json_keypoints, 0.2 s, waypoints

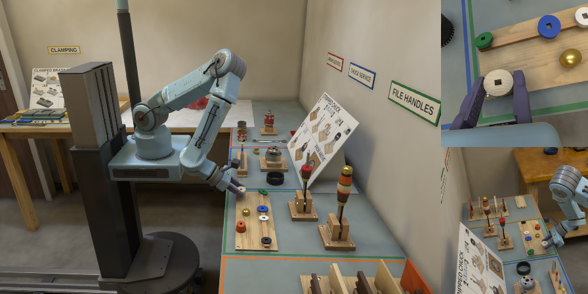R 423 -282 36, 79 -4 -61, -5 -100 0, 38. Base. Camera 419 -1148 592, -6 91 -41, 100 6 -2
{"arm": {"points": [328.0, -277.1, 108.8, 424.5, -253.0, 35.7, 421.6, -311.0, 35.9]}, "base": [0.0, 0.0, 0.000]}

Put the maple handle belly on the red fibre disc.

{"arm": {"points": [341.9, -286.0, 141.9, 438.2, -264.3, 68.8, 435.9, -316.5, 69.0]}, "base": [0.1, 0.0, 0.000]}
